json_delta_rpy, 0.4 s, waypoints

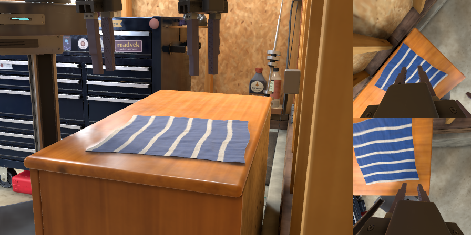R 589 165 904, 0 6 -100, 62 -78 -5, 30. L 695 319 904, 7 0 -100, 4 -100 0, 30. Camera 1293 -58 989, -85 46 -24, 47 88 1

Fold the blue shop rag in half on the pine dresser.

{"right": {"position": {"x": -108.8, "y": 76.3, "z": 2.2}, "rotation": {"roll": 2.3, "pitch": -2.4, "yaw": 27.7}}, "left": {"position": {"x": -71.5, "y": 109.3, "z": 2.0}, "rotation": {"roll": 0.0, "pitch": -3.1, "yaw": 1.9}}}
